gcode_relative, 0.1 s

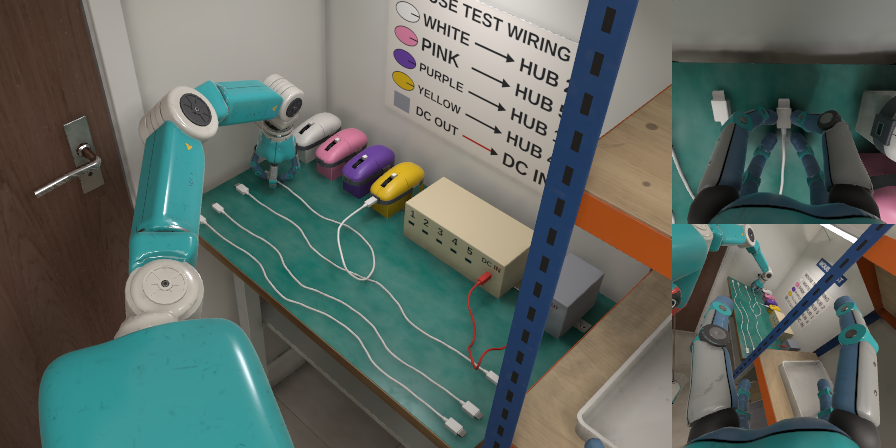R 338 -195 379, 20 97 -15, 97 -21 -9, 126, tips 0 -73 123, 72 0 123, 0 72 123, -72 0 123. L 352 772 15, -7 18 -98, 38 91 14, 26, tips 0 19 123, 19 0 123, 0 -20 123, -20 0 123. Base. Camera 31 -413 1011, 26 68 -68, 93 -37 0

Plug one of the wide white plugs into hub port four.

T2 G91 G1 X0.0 Y0.0 Z0.0 A0.0 B0.0 C0.0 S16.7
T2 M100 (thumb) 0.0 -1.4 0.0
T2 M100 (middle) 0.0 1.2 -0.1
T2 M100 (ring) 1.0 0.0 -0.1
